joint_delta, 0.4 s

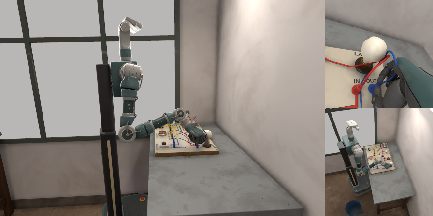R joints -13 12 6 120 -8 -76 46, 423 -279 852, 10 10 -99, 73 -69 1, 1, tips 18 34 107, 19 56 109, 7 44 66, -10 41 58, -21 40 53. Torso joints 788. Base. Camera -75 -1246 1323, 27 94 -22, 96 -28 -2

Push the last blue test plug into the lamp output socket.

R494496497485493522505499t503525482i505477482m500501497r500500499l500501499
